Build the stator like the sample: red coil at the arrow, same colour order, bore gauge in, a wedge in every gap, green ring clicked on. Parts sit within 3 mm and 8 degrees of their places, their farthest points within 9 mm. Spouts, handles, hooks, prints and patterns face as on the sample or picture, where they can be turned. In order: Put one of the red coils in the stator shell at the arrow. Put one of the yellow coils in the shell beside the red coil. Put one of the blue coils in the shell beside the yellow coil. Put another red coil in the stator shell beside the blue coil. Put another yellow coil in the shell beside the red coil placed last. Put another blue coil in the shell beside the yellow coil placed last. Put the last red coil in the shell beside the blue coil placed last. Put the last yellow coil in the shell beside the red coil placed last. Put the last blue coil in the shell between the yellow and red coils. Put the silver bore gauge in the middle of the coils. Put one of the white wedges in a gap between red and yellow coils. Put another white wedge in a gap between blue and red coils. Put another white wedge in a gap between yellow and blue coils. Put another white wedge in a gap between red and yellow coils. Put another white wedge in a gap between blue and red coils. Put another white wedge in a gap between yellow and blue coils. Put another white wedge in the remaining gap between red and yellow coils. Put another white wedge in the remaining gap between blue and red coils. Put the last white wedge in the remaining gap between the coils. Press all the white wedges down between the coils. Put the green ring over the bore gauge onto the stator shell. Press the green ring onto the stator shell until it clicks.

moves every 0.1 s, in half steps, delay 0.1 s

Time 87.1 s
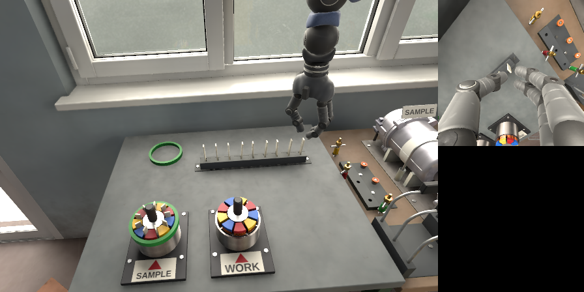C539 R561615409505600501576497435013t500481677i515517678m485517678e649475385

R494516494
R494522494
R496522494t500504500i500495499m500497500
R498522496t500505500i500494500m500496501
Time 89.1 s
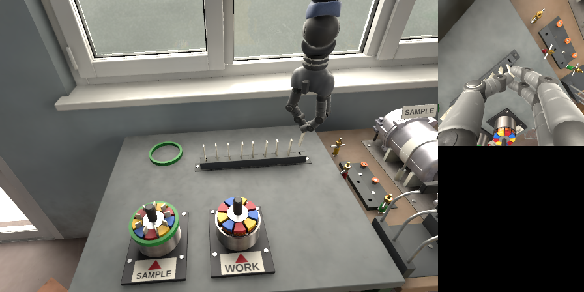C539 R558605406504600502582498443000t500494675i515507678m485503675e650470384

R458432446500440498500
R452458436500428498500e472470505
R448480434500424500500e460476507
R447492432502424498500
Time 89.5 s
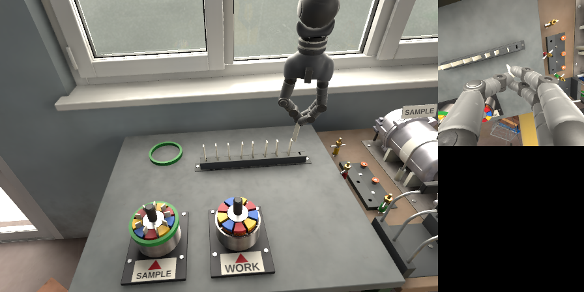C539 R548595393503600505600497490000t500494675i515507678m485503675e643463385

R447496432502424498500
R449500430502426498500
R449498432502426498500e446492512
R449498432502424496500e438490512
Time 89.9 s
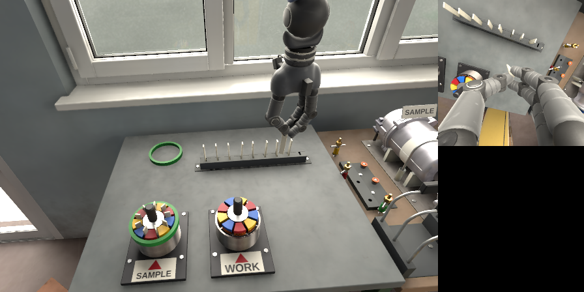C539 R537595379502600508589495546000t500494675i515507678m485503675e631461388

R447498432502424496500e434490510
R447500432504426496500e432494509
R447498432504426494500e424492507
R449496432504426494500e426492505
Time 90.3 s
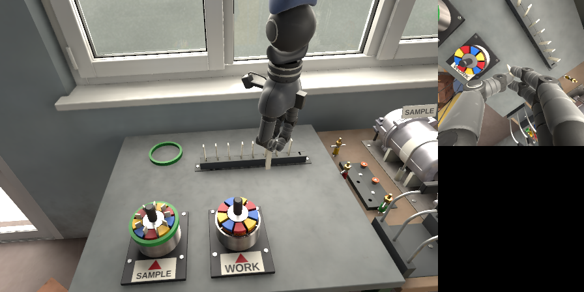C539 R526595365500599512549490586000t500494675i515507678m485503675e613458390

R449496432504424494500e420492501
R454498436504430494500i500480490
R458498446504440494500
R468506459502456496500
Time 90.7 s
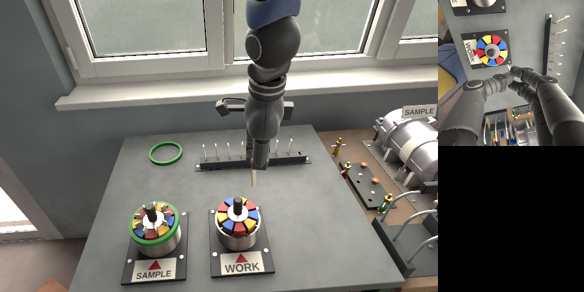C539 R515595352498599515499485599000t500494675i515507678m485503675e595456390

R483522475502474498500
R494534488500488498500
R498534494
R500524496
